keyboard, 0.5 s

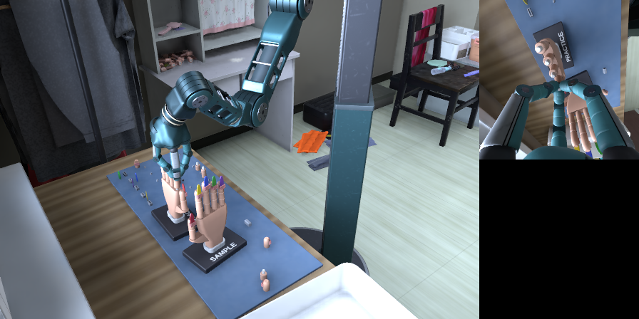R -183 594 888, 0 100 -1, 96 0 -26, 3, tips 0 -9 151, 8 5 152, -9 5 152. Base. Camera 783, -2 53 85, 100 4 0

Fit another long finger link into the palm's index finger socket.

> a1 f15 w1 x3
